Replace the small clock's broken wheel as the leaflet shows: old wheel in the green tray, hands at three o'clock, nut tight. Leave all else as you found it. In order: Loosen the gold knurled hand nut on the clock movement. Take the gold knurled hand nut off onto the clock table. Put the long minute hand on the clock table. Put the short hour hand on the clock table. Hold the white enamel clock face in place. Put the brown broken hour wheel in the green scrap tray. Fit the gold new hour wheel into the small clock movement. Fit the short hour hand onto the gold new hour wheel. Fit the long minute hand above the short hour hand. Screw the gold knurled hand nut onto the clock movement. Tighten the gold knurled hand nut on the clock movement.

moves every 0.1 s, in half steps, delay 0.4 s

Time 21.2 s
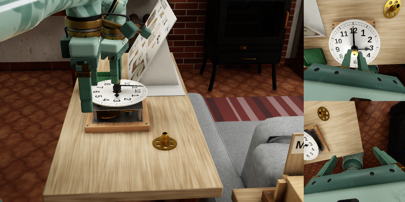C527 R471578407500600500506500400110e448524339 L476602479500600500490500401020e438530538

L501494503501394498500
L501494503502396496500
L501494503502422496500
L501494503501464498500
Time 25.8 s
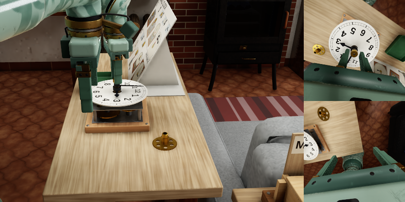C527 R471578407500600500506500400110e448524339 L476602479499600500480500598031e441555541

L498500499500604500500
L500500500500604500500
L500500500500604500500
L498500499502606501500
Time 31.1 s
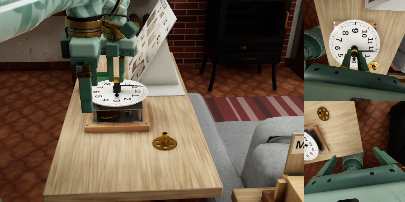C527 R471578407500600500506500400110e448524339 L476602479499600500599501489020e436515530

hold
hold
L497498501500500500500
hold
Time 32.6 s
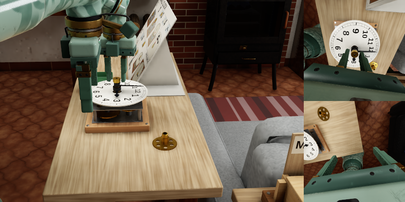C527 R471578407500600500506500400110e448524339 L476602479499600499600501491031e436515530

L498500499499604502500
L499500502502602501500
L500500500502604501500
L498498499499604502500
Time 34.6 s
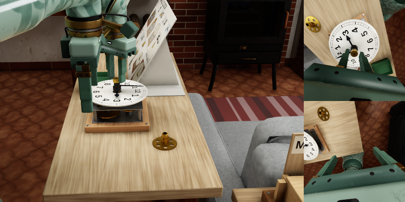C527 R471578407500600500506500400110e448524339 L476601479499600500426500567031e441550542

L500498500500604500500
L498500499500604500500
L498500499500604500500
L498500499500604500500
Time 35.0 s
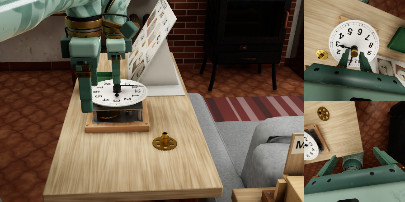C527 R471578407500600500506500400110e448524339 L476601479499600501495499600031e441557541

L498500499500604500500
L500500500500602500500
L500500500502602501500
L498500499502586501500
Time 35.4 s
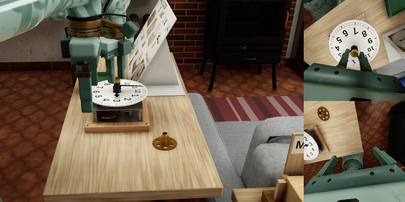C527 R471578407500600500506500400110e448524339 L476601479500600500568499573031e442564540

L498500499500548500500
hold
hold
L500498500500498500470
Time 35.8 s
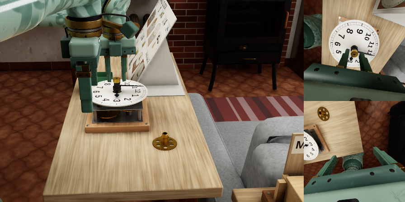C527 R471578407500600500506500400110e448524339 L476601479501600500600499503031e442571538

hold
hold
hold
L497498501500498500500
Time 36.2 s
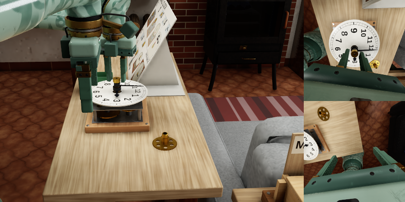C527 R471578407500600500506500400110e448524339 L476601479501600500598499482031e442572537

L497498501500464500500
L497498501500422500500
L497498501500402500500
L497498501500396500500
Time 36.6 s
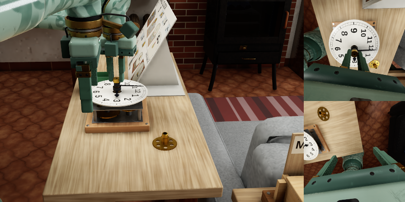C527 R471578407500600500506500400110e448524339 L476601479501600500599499483020e442572537

L497498501500396500500
L497498501500394500500
L497498501500394500500
L497498501500396500500
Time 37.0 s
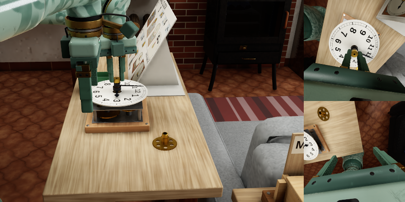C527 R471578407500600500506500400110e448524339 L476601479501600500592499539020e442567539

L497498501500394500500
L497498501500396500500
L497496501500394500500
L497496501500394500500
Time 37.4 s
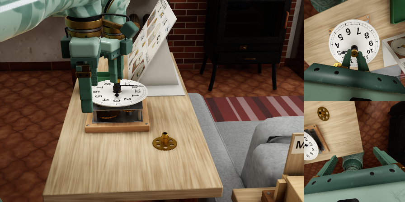C527 R471578407500600500506500400110e448524339 L476601479500600500536500593020e441559541

L497496501500396500500
L497496501500396500500
L498496499501396498500
L498496499501396498500
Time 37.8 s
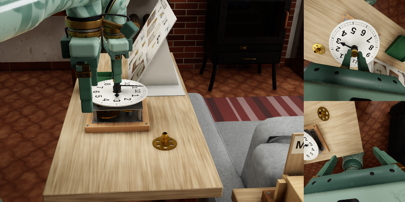C527 R471578407500600500506500400110e448524339 L476601479500600500459500591020e441552542

L498496499500398500500
L499496502500396500500
L499496502499394497500
L500496500501396498500
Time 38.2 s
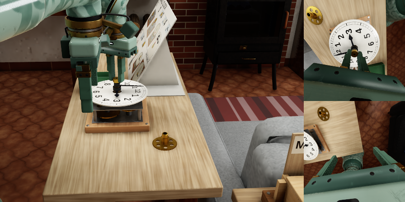C527 R471578407500600500506500400110e448524339 L476601479500600500406500534020e440545541

L500496500501396498500
L500496500501396498500
L499494502501398498500
L499494502501396498500
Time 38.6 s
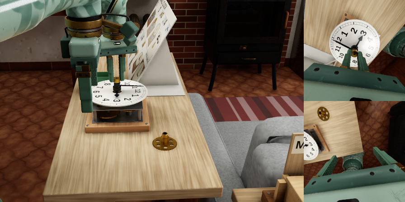C527 R471578407500600500506500400110e448524339 L476601479500600500410500457020e439538541

L499494502501396498500
L500494500501398498500
L501494503501398498500
L501494503501396498500
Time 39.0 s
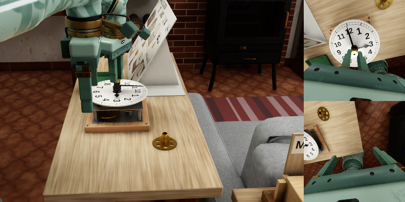C527 R471578407500600500506500400110e448524339 L476601479499600500467500406020e438531538

L501494503501396498500e497480488
L501494503502398496500
L501494503502398496500
L499496502501400498500
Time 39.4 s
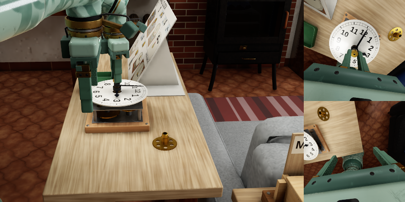C527 R471578407500600500506500400110e448524339 L476602479499600499545500410020e437524535

L499496502500432500500
L499496502500474500500
L499496502
L499496502
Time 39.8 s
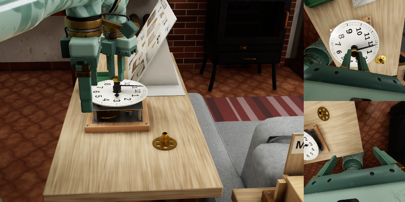C527 R471578407500600500506500400110e448523339 L476601479500600500595500468020e436518532

L499496502
hold
hold
L499488502
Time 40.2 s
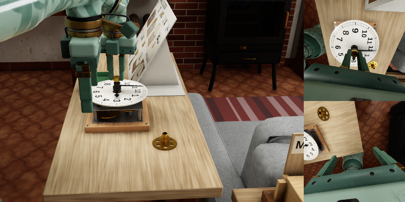C527 R471578407500600500506500400110e448524339 L476601479499600499599501490020e435514530

L502476501503504499500
L513472500502518501500
L528474497500532500500
L540482499500546500500
L547490500502554501500
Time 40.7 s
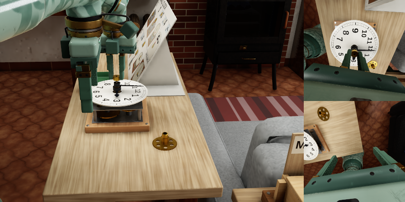C527 R471578407500600500506500400110e448524339 L476600479500600500599500490020e435514530

L552496498500558500500e530552503
L552502498500558500500e533560500
L550512501500558500500e528548491
L549516499501558498500
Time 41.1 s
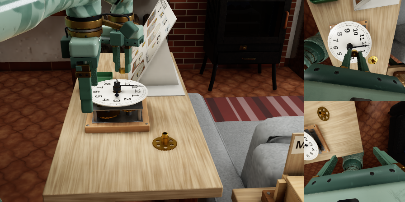C527 R471578407500600500506500400110e448524339 L482594479500600500595500468020e436515529

L549522499501556498500
L547530498501554498500
L545540499500550500500
L540550499500548500500
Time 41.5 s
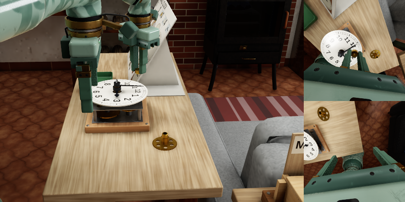C527 R471578407500600500506500400110e448524339 L493595479499600500571501430020e443526528

L534556498499540497500
L528560497499532497500
L521564498501524498500
L513568500501518498500
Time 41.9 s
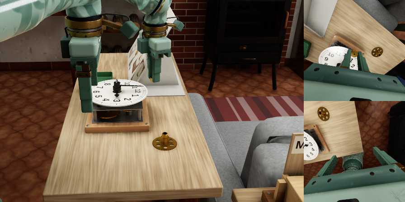C527 R471578407500600500506500400110e448524339 L504602479499600500537501407020e449536523

L509564500499510497500
L505556498499504497500
L501542498501502498500
L498532499
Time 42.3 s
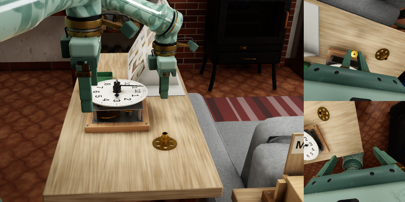C527 R471578407500600500506500400110e448524339 L511615478500600500512500401020e452548518

L498518499
L498510499
hold
hold
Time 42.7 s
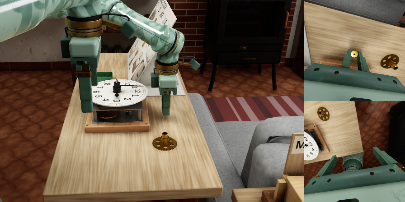C527 R471578407500600500506500400110e448524339 L512628478501600500507500400020e453556516

hold
hold
hold
hold
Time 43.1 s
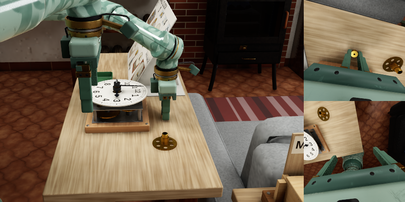C527 R471578407500600500506500400110e448524339 L512631478501600500507500400020e453558516

L497496501
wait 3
L500502500
hold
L498500499
L498500499
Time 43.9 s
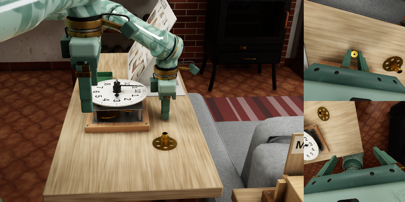C527 R471578407500600500506500400110e448524339 L512630478501600500507500400020e453558516

hold
hold
L500500500500500500516
hold
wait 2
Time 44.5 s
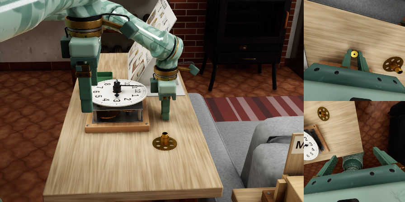C527 R471578407500600500506500400110e448524339 L512631478501600500507500400020e453558516

L498490499
L498478499
L497458501
L493436501
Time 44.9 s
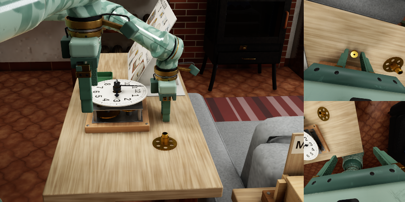C527 R471578407500600500506500400110e448524339 L512631478501600500507500400036e453558516

L484422501e492446518
L471414500499500502500
L456418500
L443426500
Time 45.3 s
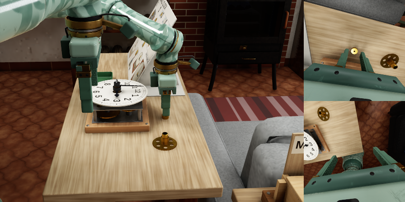C527 R471578407500600500506500400110e448524339 L512624478501600500507500400036e453555517

L431438501
L420452502
L413466502
L411478503
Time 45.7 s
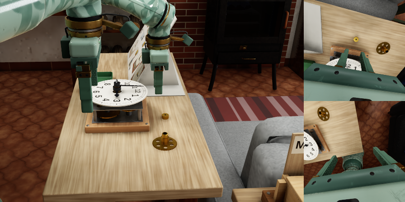C527 R471578407500600500506500400110e448524339 L505607478501600500507500400036e450543523

L420494502498498504500
L440510501
L467520500
L487528500
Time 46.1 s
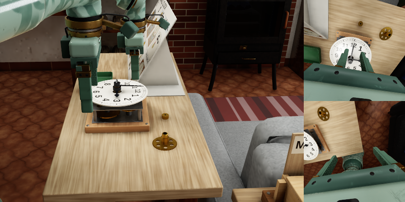C527 R471578407500600500506500400110e448524339 L487597479501600500507500400036e443534533

L494530499
L497526501
L498518499
hold
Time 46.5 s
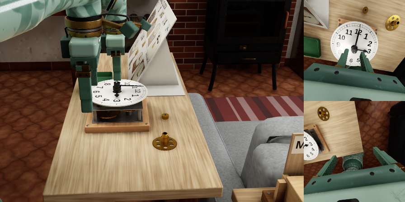C527 R471578407500600500506500400110e448524339 L476600479500600499508499400036e438532539

hold
hold
L499498502500500500465
hold
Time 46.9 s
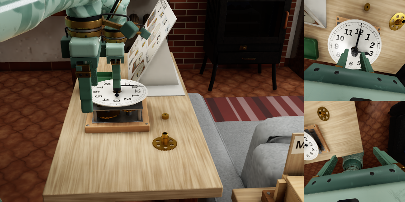C527 R471578407500600500506500400110e448524339 L476605479500600499507499400036e439535540

hold
hold
L498494499
L498482499
L500472500
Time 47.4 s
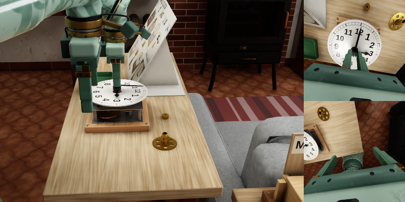C527 R471578407500600500506500400110e448524339 L476605479500600499507499400017e439535540

L500466500
L506470496500504500500
L518476489500510500500
L541490479502518501500
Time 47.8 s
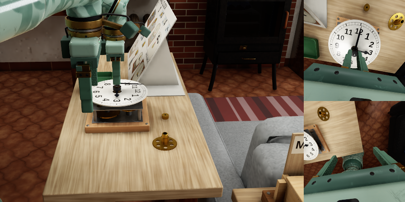C527 R471578407500600500506500400110e448524339 L476602479500600499507499400016e439535540

L563504470502530501500
L577520463501536498500
L578536461499536497500
L574550464499534497500
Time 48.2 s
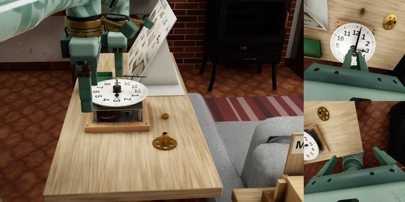C527 R471578407500600500506500400110e448524339 L479596478500600499502499400016e439532538

L568560468501532498500
L557572471501528498500
L543582478500520496500
L530582487500514496500
